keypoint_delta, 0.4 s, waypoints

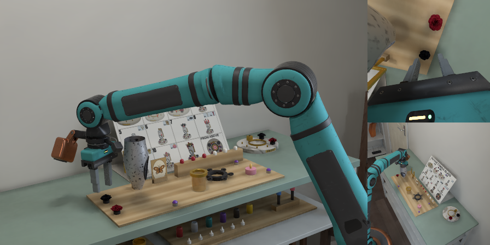R -263 553 1342, 0 100 0, -48 0 -87, 46. Camera 1424, -1 27 96, 100 4 0

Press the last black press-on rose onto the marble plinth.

R501509498498499500499499500
